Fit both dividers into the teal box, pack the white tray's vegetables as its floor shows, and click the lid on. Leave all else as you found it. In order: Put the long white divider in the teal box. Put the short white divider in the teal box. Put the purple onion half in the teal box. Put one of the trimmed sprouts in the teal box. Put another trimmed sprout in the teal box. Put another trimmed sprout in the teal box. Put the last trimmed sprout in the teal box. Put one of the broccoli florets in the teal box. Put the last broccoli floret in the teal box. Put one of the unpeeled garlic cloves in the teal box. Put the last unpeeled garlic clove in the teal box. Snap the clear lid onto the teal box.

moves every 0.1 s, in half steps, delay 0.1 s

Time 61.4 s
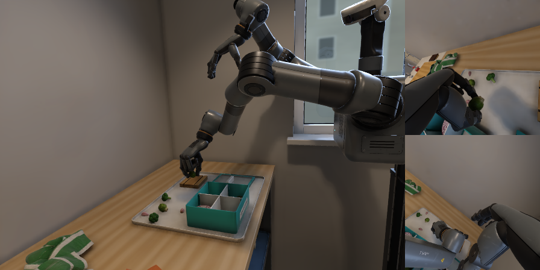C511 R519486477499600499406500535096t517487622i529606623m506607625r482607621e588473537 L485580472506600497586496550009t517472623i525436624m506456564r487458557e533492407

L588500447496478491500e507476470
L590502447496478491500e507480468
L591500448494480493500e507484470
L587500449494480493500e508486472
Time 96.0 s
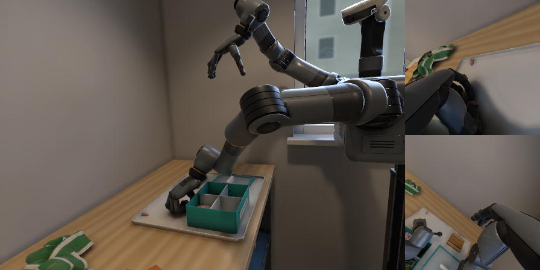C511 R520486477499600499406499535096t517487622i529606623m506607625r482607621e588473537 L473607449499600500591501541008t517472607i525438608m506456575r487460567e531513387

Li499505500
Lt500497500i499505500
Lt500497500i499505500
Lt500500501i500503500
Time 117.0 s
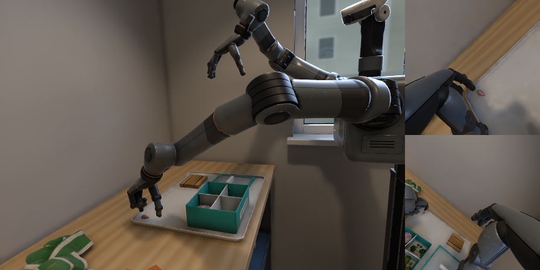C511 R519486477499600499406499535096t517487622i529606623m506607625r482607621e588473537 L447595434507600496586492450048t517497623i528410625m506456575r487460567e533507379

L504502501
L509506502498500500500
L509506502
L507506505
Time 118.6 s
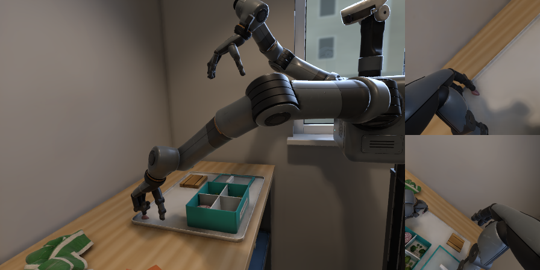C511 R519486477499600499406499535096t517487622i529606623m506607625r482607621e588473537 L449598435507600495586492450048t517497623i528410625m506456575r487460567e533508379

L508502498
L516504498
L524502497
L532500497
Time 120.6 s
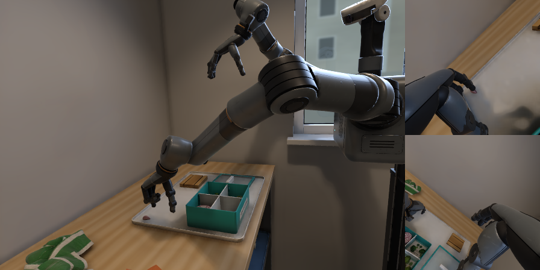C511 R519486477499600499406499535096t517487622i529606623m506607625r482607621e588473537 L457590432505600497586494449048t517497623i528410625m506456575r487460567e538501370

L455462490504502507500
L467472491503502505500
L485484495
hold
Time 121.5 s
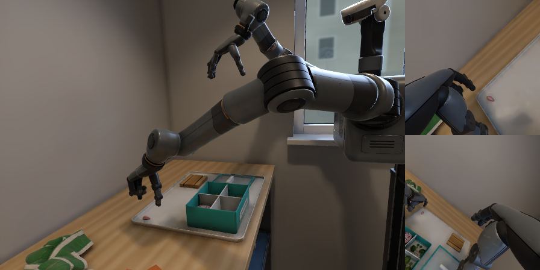C511 R520486477499600499406499535096t517487622i529606623m506607625r482607621e588473537 L448585430502600498585498447048t517497623i528410625m506456575r487460567e537501372

L497558507494512491500
L499550504497508495500
L500526500
L502508500
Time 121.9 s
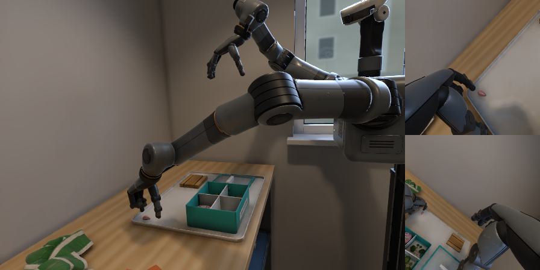C511 R519486477499600499406500535096t517487622i529606623m506607625r482607621e588473537 L447595431507600495581492442048t517497623i528410625m506456575r487460567e534507377

L502498500500500500500
hold
hold
hold
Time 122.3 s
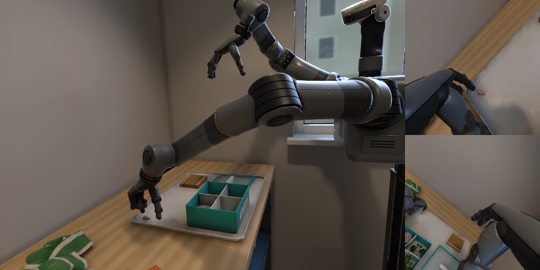C511 R520486477499600499406499535096t517487622i529606623m506607625r482607621e588473537 L448595431507600495581492442048t517497623i528410625m506456575r487460567e534508377

L502502502
L507504503
L511506502
L511506502
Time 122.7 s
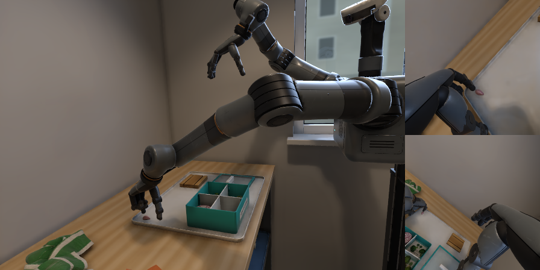C511 R519486477499600499406499535096t517487622i529606623m506607625r482607621e588473537 L448596432507600495581492442048t517497623i528410625m506456575r487460567e534508377

L509508502
L505508503e499496504
L500510500
L500508500
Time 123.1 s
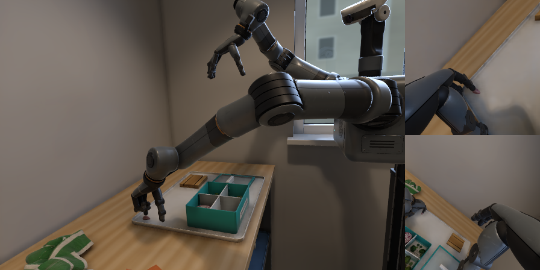C511 R519486477499600499406499535096t517487622i529606623m506607625r482607621e588473537 L450598432507600495581492442048t517497623i528410625m506456575r487460567e534507377

L502508500
L500498500
hold
hold
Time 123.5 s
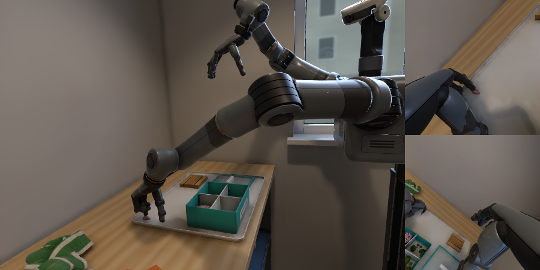C511 R520486477499600499406499535096t517487622i529606623m506607625r482607621e588473537 L450598432507600495581492442048t517497623i528410625m506456575r487460567e534508377

hold
hold
hold
L508502500
L516504500
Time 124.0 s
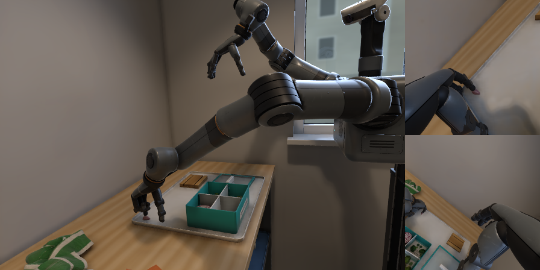C511 R519486477499600499406499535096t517487622i529606623m506607625r482607621e588473537 L450598432507600495581492442048t517497623i528410625m506456575r487460567e534508377

L525502501
L531500503
L533498503
L533498503
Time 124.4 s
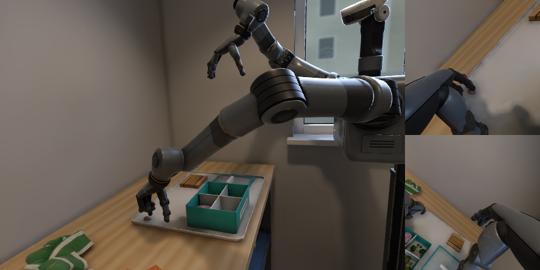C511 R519486477499600499406500535096t517487622i529606623m506607625r482607621e588473537 L455599432507600495581492442048t517497623i528410625m506456575r487460567e536505373

L531500501
L530500504
L519490502
L508482500
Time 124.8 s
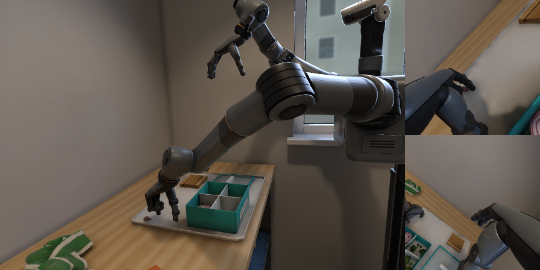C511 R519486477499600499406500535096t517487622i529606623m506607625r482607621e588473537 L461598433507600495581492442048t517497623i528410625m506456575r487460567e537504370

L500478500
L500480502e502484502
hold
L500496500
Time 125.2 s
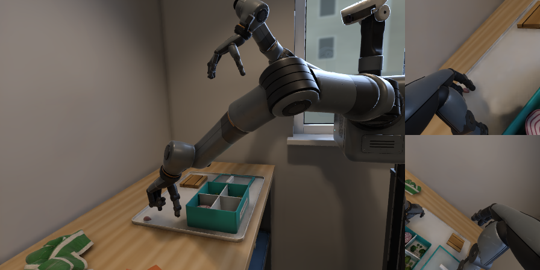C511 R519486477499600499406499535096t517487622i529606623m506607625r482607621e588473537 L462594433507600495581492442048t517497623i528410625m506456575r487460567e538501369

hold
hold
L485500497
L468502493
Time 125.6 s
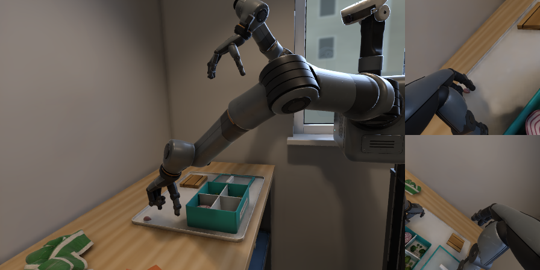C511 R519486477499600499406499535096t517487622i529606623m506607625r482607621e588473537 L462594433507600495581491442048t517497623i528410625m506456575r487460567e538500369

L455504492
L451506491
L457504491
L470502493
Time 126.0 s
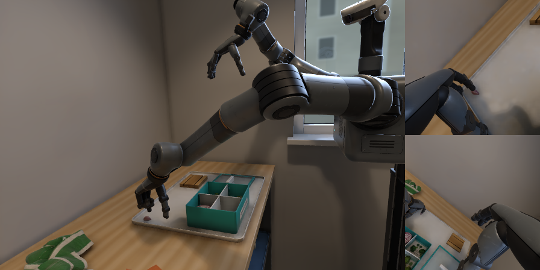C511 R519486477499600499406499535096t517487622i529606623m506607625r482607621e588473537 L451595431507600495581491442048t517497623i528410625m506456575r487460567e535505375

L485500495
hold
L500500500500500500500
hold
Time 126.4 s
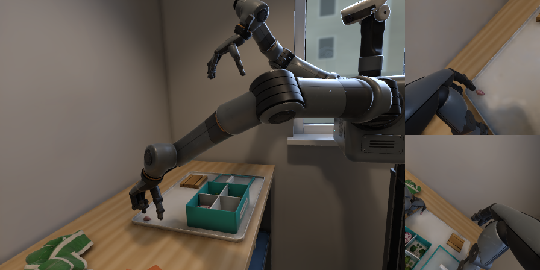C511 R520486477499600499406499535096t517487622i529606623m506607625r482607621e588473537 L449595430507600495581491442048t517497623i528410625m506456575r487460567e535506376

hold
hold
L504502501
L507504503
L509506502
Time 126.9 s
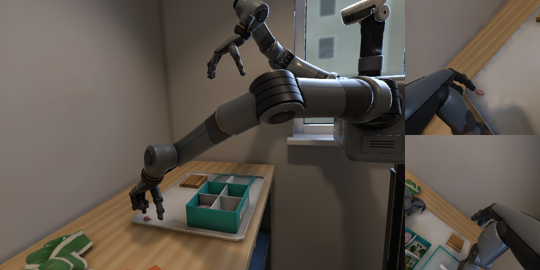C511 R519486477499600499406499535096t517487622i529606623m506607625r482607621e588473537 L450596430507600495581491442048t517497623i528410625m506456575r487460567e535506376

L508508500
L506510501
L502512500
L500510500
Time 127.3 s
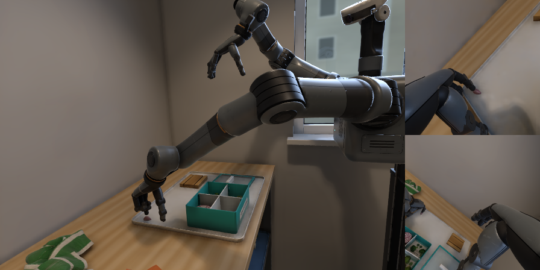C511 R519486477499600499406499535096t517487622i529606623m506607625r482607621e588473537 L451597431507600495581491442048t517497623i528410625m506456575r487460567e535506375

L500508500
L500498500
hold
hold
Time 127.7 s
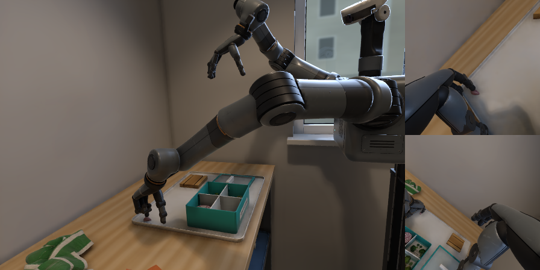C511 R520486477499600499406499535096t517487622i529606623m506607625r482607621e588473537 L451598430507600495581491442048t517497623i528410625m506456575r487460567e535507376

hold
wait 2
L511500502
L519502504
L530502504
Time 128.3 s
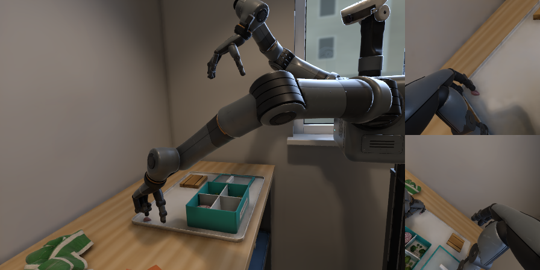C511 R519486477499600499406499535096t517487622i529606623m506607625r482607621e588473537 L452598431507600495581491442048t517497623i528410625m506456575r487460567e535507375

L538500506
L543500507
L541498507
L526490504
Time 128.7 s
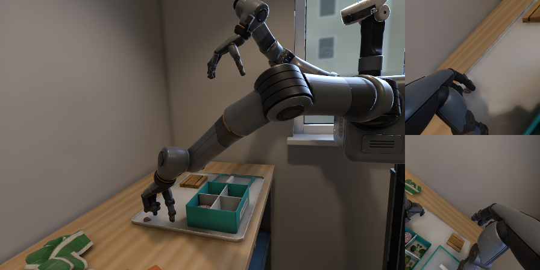C511 R519486477499600499406500535096t517487622i529606623m506607625r482607621e588473537 L459598432507600495581491442048t517497623i528410625m506456575r487460567e537504371

L509482502
L502480500
L500482500
L500486500
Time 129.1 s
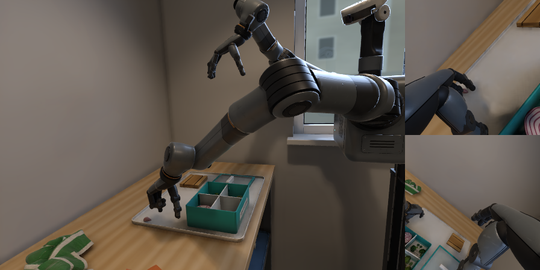C511 R519486477499600499406500535096t517487622i529606623m506607625r482607621e588473537 L462595432507600495581491442048t517497623i528410625m506456575r487460567e539502368

hold
hold
hold
L481502488495496497500e490498519
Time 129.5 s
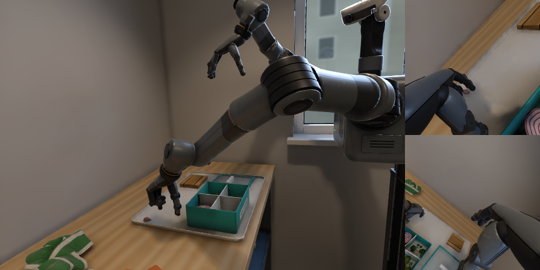C511 R519486477499600499406499535096t517487622i529606623m506607625r482607621e588473537 L462594432507600495581491442048t517497623i528410625m506456575r487460567e539501368

L461506474494494493500e484502530
L454510469494494491500e484512530
L456516471494494493500
L471522482497496497500
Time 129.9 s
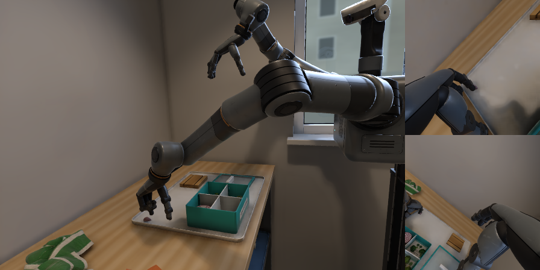C511 R519486477499600499406499535096t517487622i529606623m506607625r482607621e588473537 L455595427512599492583485446048t517497623i528410625m506456575r487460567e536502373

L490526492
L500520498
L500510500
L499506504
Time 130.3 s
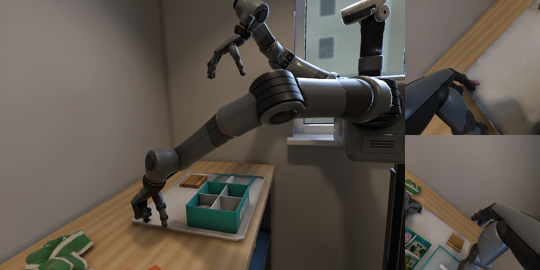C511 R519486477499600499406499535096t517487622i529606623m506607625r482607621e588473537 L452600425513599491583484447048t517497623i528410625m506456575r487460567e535506376

L500502510
L500502518
L499502525
L500502527
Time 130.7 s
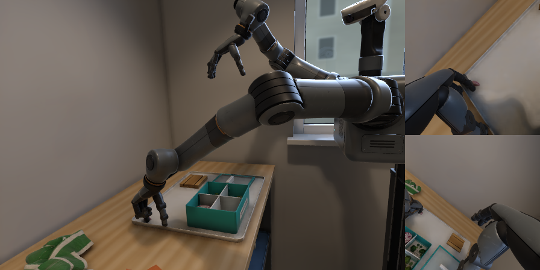C511 R520486476499600499406499535096t517487622i529606623m506607625r482607621e588473537 L452600428513599491583484447047t517497623i527411625m506456575r487460567e534507377

L501502524i500498500
L502496516
L501490504i500497500
L499476496i500499500
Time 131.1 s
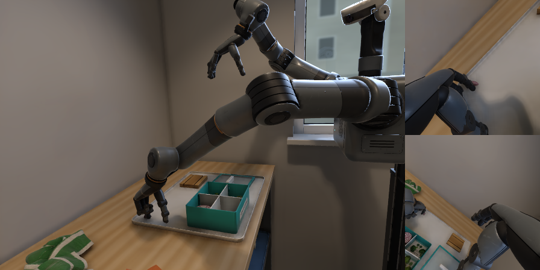C511 R519486477499600499406499535096t517487622i529606623m506607625r482607621e588473537 L452600432513599491583484447048t517497623i528410625m506456575r487460567e533507379

L501468496
L502474498i500501500
L500490500
hold
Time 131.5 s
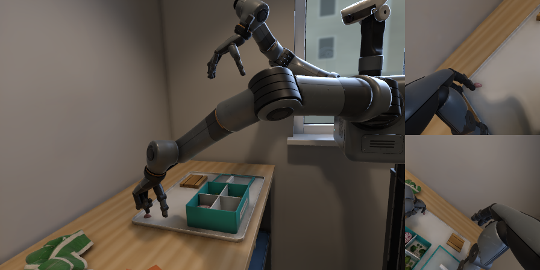C511 R520486477499600499406499535096t517487622i529606623m506607625r482607621e588473537 L452595431513599491583484447048t517497623i528410625m506456575r487460567e534505377

hold
L492504508503510503500t500499499i500503497
L483508516506522507500t500494493i499509489
L478510519508528506500t500488485i499512485
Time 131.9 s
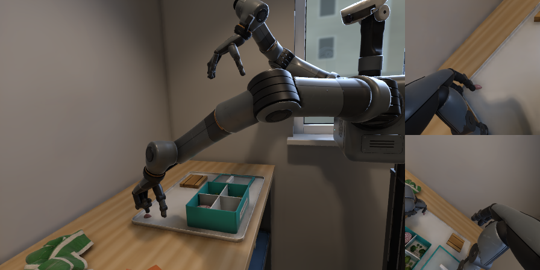C511 R519486477499600499406499535096t517487622i529606623m506607625r482607621e588473537 L451596433511599492581486442046t517497623i527412623m506456575r487460567e534506378

L476510522510528506500t500489486i499510488
L476510522510528508500t500490491i499510494
L476510522508528508500t500490496i499509498
L478508521508528508500t500499499i500500499
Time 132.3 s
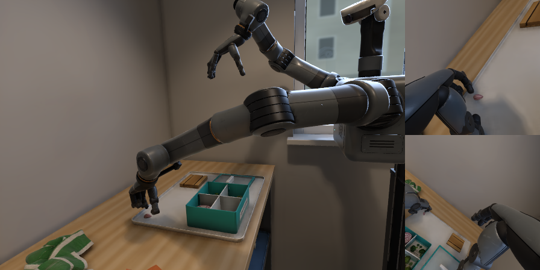C511 R519486477499600499406499535096t517487622i529606623m506607625r482607621e588473537 L445598437505600496567494426025t517483609i526427610m506456575r487460567e532514381

L482508519508524508500t500496499i500503499m500500498r500500498
L488506511503514505500i500502500m500500501r500500501
L497502503500504502500t500497500m500500501r500500501
Lt500497500m500500501r500500501
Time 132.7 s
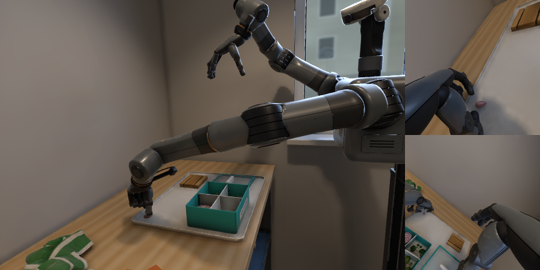C511 R519486477499600499406499535096t517487622i529606623m506607625r482607621e588473537 L442600441500600500556500417018t517478607i526431609m506456575r487460566e531522387

Lt500499499i500502499m500500499r500500499
Lt500499500i500501500m500500499r500500499
Lt500501500i500501500
L500510502t500499501i500499501r500500501
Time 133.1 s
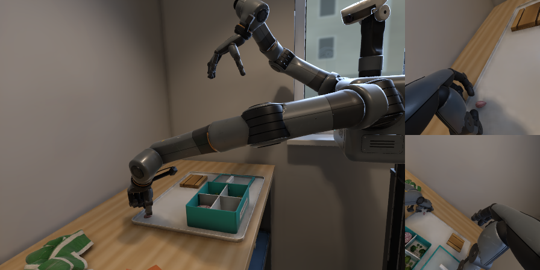C511 R519486477499600499406499535096t517487622i529606623m506607625r482607621e588473537 L442600441500600500557500418015t517476607i526432609m506456574r487460566e531522387

L503526505t500499500
L504534507
L503530505
L500522502
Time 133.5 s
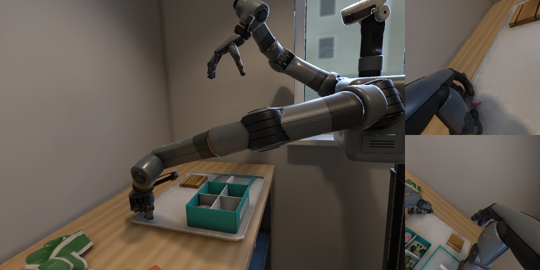C511 R519486477499600499406499535096t517487622i529606623m506607625r482607621e588473537 L443605442500600500557500418015t517475607i526432609m506456574r487460567e531525389

L500516500
L500510498
hold
hold
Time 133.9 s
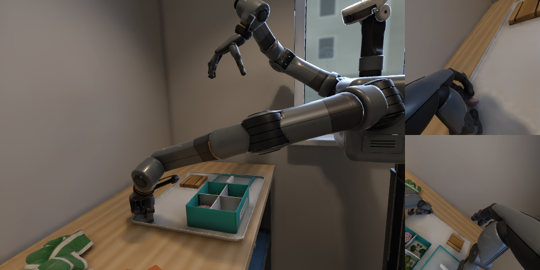C511 R520486477499600499406499535096t517487622i529606623m506607625r482607621e588473537 L443607442500600500557500418015t517475607i526432609m506456574r487460567e531527390

hold
Lt500496501i500504501
hold
Li500505500
L502510498t500497500i500505500
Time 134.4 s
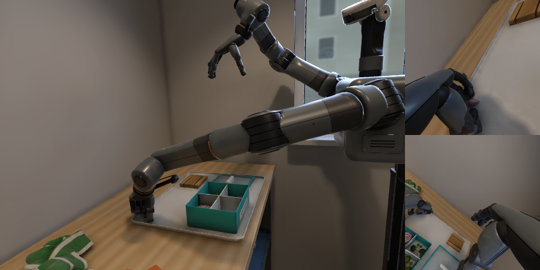C511 R520486477499600499406499535096t517487622i529606623m506607625r482607621e588473537 L442606442500600500557500418012t517473608i526434609m506456574r487460567e531527390

Li500505500
Lt500499500i500505500
Lt500503500i500505500
Li500505500
Li500505500
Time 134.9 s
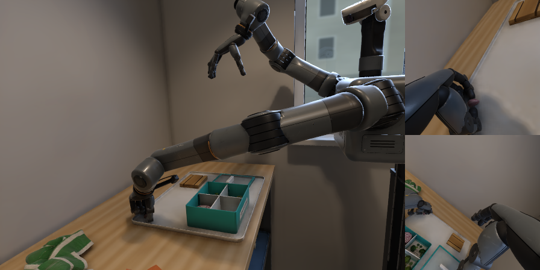C511 R520486477499600499406499535096t517487622i529606623m506607625r482607621e588473537 L442606442500600500557500418008t518472607i525439609m506456574r487460567e531527390

Li500505500
hold
Li500505500
hold
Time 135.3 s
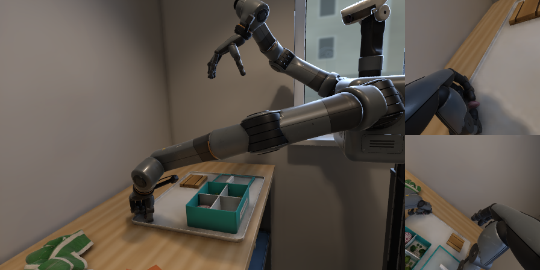C511 R520486477499600499406499535096t517487622i529606623m506607625r482607621e588473537 L442607442500600500557500418008t517474607i525443608m506456574r487460567e531527390

Li500504501
hold
Lt500498500i500502499r500500499
Lt500496499i500503498m500500497r500500497
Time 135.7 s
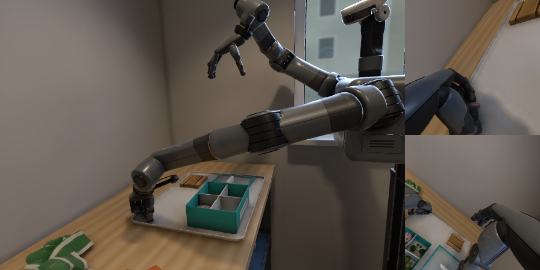C511 R520486477499600499406499535096t517487622i529606623m506607625r482607621e588473537 L442606442500600500557500418007t517475607i525446609m506456574r487460567e531527390

Lt500495499
L502498498t500497500i500503499m500500497r500500497e498490498
L502482498m500500497r500500497e498478490
L506454499501502504500t500498500i499505498m500500497r500500497e502460465
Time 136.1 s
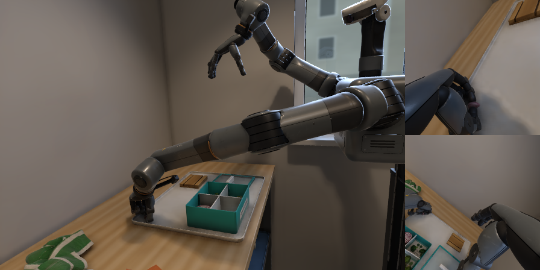C511 R520486477499600499406499535096t517487622i529606623m506607625r482607621e588473537 L443606442500600500557500418003t517471607i525446609m506456572r487460564e531526390

L518424496504506509500m500500497r500500497e510440436
L543416490507508513500t500499499i500504498m500500497r500499498
L568422484510510518500m500500499
L588444482511512520500
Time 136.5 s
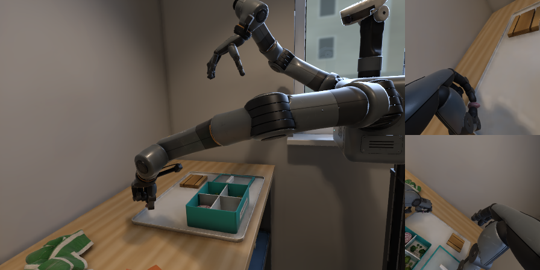C511 R519486477499600499406500535096t517487622i529606623m506607625r482607621e588473537 L446593441494600503554506416003t517471608i524447609m506456568r487460561e533514378

L602468479511512522500
L598488482511510520500t501498499i500505497e557456425
L587496486510510516500m500500499e553482437
L575498489509510512500r500499499e555520434
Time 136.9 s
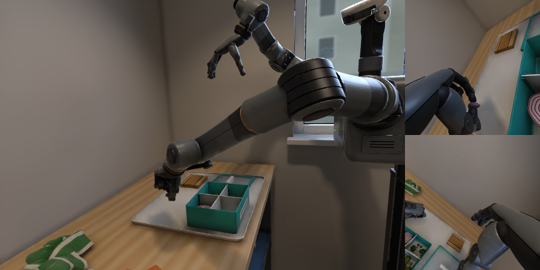C511 R520486476499600499406500535096t517487622i529606623m506607625r482607621e588473537 L468584436477597512543522413003t517471607i524447609m506456568r487459560e549502354

L569502488509508510500m500500498e554540439
L559502489507506511500r500499498
L553500490507506511500
L549500491507506511500
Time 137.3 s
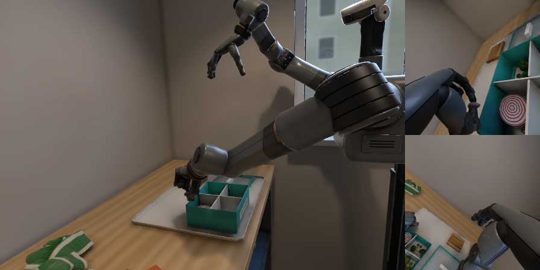C511 R519486476499600499406500535096t517487622i529606623m506607625r482607621e588473537 L482584434470593519536530412003t518471608i524447609m506456566r487458559e560510342

L549500491505506511500
L549500491505506511500
L549500491506506509500
L549500491506506509500
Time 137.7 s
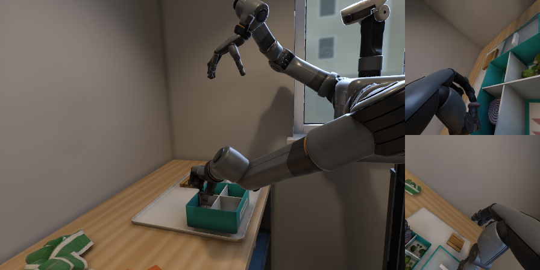C511 R519486477499600499406500535096t517487622i529606623m506607625r482607621e588473537 L491583433464590523530535411003t518471608i524447609m506456566r487458558e568515337

L549500489506506509500
L549500489504506509500
L545500490504504509500
L529500493
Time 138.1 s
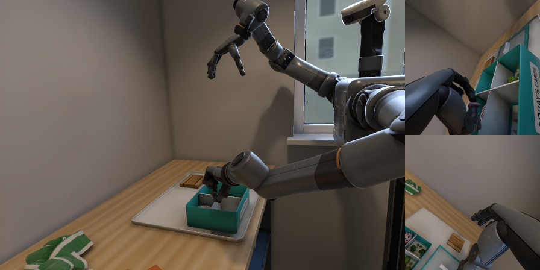C511 R519486477499600499406500535096t517487622i529606623m506607625r482607621e588473537 L503583431459586529523541412003t518471608i524447609m506456566r487458558e582523330

Lt500498499
L500502500500502500500t500499499i500504498r500500501
Lm500500501r500501502
Lm500500502
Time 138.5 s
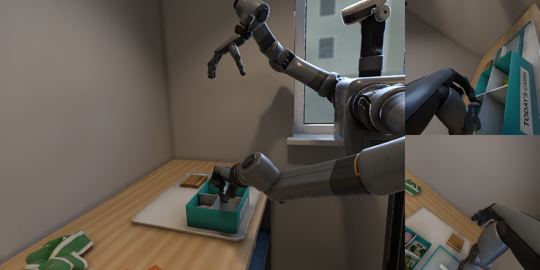C511 R520486477499600499406499535096t517487622i529606623m506607625r482607621e588473537 L505583430457585530522542412003t517470608i524447609m506456566r487458558e583523330

Lr500501502
L502516500500498500500
L502538500
L500550500500498502500
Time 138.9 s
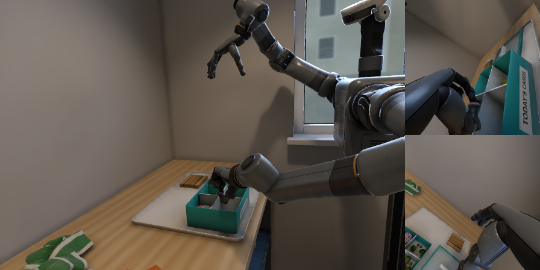C511 R520486477499600499406499535096t517487622i529606623m506607625r482607621e588473537 L506584430457585530522542412003t517471607i524447609m506456568r487459561e584524330

L500552500
L500544500
L500528500
L502514500
